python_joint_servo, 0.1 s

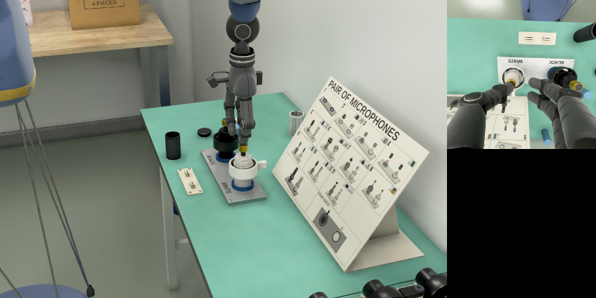R joints 101 52 -115 121 -72 -3 74, 627 -298 958, -1 0 -100, 12 99 0, 27, tips 0 -27 178, 15 23 178, -15 23 179. Torso joints 792. Base. Camera 137 -1417 1576, 32 82 -48, 93 -37 0
arm.servo_j([1.757, 0.904, -2.011, 2.106, -1.264, -0.048, 1.291])
arm.gripper.move(0.027)
arm.move_thumb(0.000, -0.027, 0.178)
arm.move_index(0.015, 0.023, 0.178)
arm.move_middle(-0.015, 0.023, 0.179)
torso.move(0.792)
base.move(0.000, 0.000, 0.000)

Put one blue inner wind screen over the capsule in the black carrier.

arm.servo_j([1.757, 0.906, -2.010, 2.106, -1.263, -0.047, 1.289])
arm.gripper.move(0.025)
arm.move_thumb(0.000, -0.025, 0.176)
arm.move_middle(-0.015, 0.024, 0.179)
